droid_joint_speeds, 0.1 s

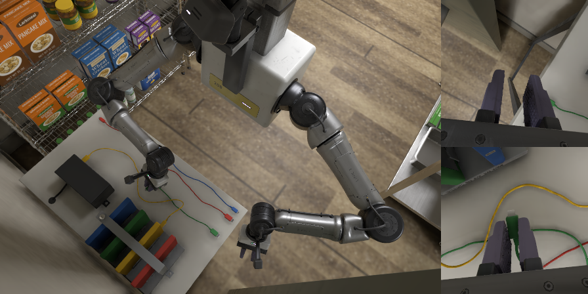R joints 58 28 -87 113 -142 92 -84, 453 -77 96, 35 -8 -93, -22 -98 0, 13. L joints 63 73 -84 131 41 -78 89, 431 354 185, 45 19 -87, 39 -92 0, 26. Torso joints 452. Base. Camera 629 298 1267, -37 -21 -91, -63 78 7

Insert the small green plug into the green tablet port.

[0.14, -0.36, -0.10, -0.42, 0.08, -0.30, -0.55, 1.00, -0.02, 0.13, 0.04, 0.01, 0.04, 0.08, 0.02, 0.73, 0.000, 0.000, 0.000, 0.00]
